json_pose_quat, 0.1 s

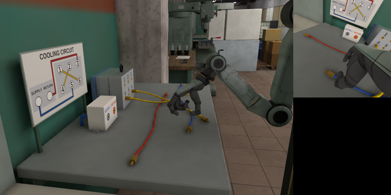R 166 430 893, -29 13 -95, 44 90 0, 26, tips 22 25 128, 22 88 130, 8 53 90, -13 49 80. Base. Camera -711 792 1277, 93 -21 -30, -23 -97 -3
{"arm": {"position": [0.166, 0.430, 0.893], "rotation": [0.156, -0.221, -0.962, -0.034], "gripper": 0.026, "thumb": [0.022, 0.025, 0.128], "index": [0.022, 0.088, 0.130], "middle": [0.008, 0.053, 0.090], "ring": [-0.013, 0.049, 0.080]}, "base": [0.000, 0.000, 0.000]}

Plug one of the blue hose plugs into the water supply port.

{"arm": {"position": [0.142, 0.424, 0.881], "rotation": [0.167, -0.237, -0.956, -0.041], "gripper": 0.027, "thumb": [0.022, 0.024, 0.129], "ring": [-0.013, 0.048, 0.079]}}
